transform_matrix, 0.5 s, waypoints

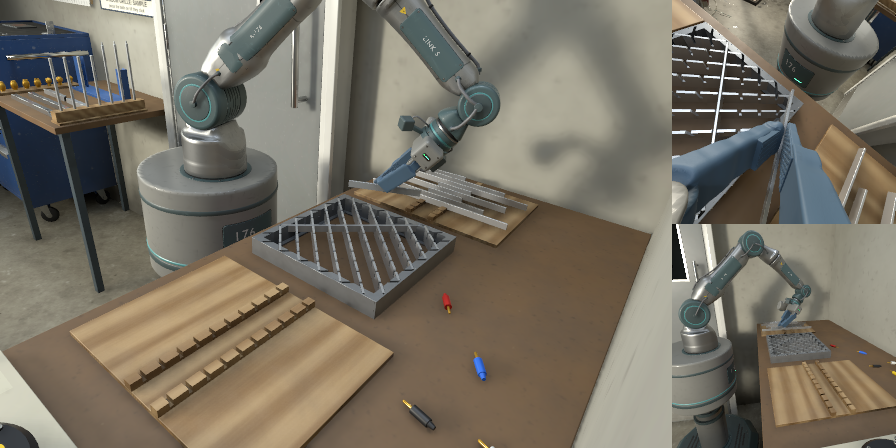R 436 147 903, -57 -31 -76, -52 86 4, 3. Base. Camera 954 -575 1273, -59 66 -47, 72 69 6
matrix: -0.640 -0.517 -0.568 0.436 -0.414 0.855 -0.312 0.147 0.647 0.035 -0.761 0.903; gripper: 0.003
base: 0.000 0.000 0.000

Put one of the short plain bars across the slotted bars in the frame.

matrix: -0.487 -0.741 -0.463 0.407 -0.582 0.670 -0.460 0.077 0.651 0.046 -0.757 0.882; gripper: 0.000
